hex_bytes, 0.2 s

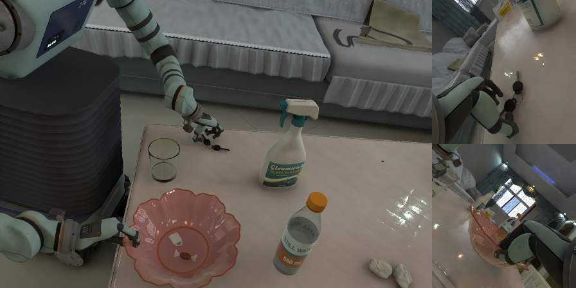R -107 621 377, 63 77 12, 75 -64 15, 0, tips 12 31 104, 17 41 105, 3 42 104. L 49 674 789, 2 100 1, -90 2 -43, 23, tips 13 -15 90, 14 -64 92, 5 -37 62. Camera 1127, 8 65 75, 99 -11 0

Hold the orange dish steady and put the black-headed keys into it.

800800800800800800FFF8008008008008008008008008007FF803843800800800B70800800800800800800800800800
